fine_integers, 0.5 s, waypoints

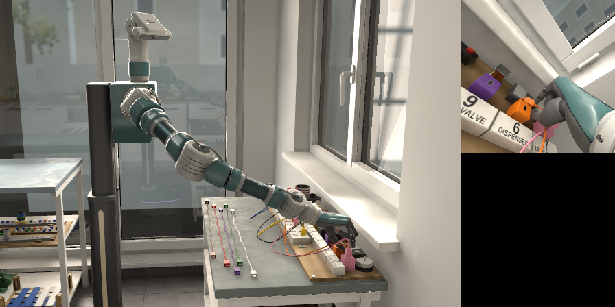R 706 -475 862, 41 -18 -89, 91 1 42, 5, tips 15 32 124, 15 61 126, 6 44 74, -10 40 66, -22 39 60. Base. Camera 187 -1806 1434, 11 97 -20, 99 -11 1
70605,-47497,86184,19406,18781,2412,545,1485,3193,12443,1544,6123,12623,575,4353,7429,-992,3989,6593,-2167,3903,5951,0,0,0

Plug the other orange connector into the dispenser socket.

70615,-47573,86162,19406,18783,2417,0,1497,4048,12447,1601,5218,12565,568,4353,7438,-995,3981,6592,-2125,3893,5899,2,11,-2
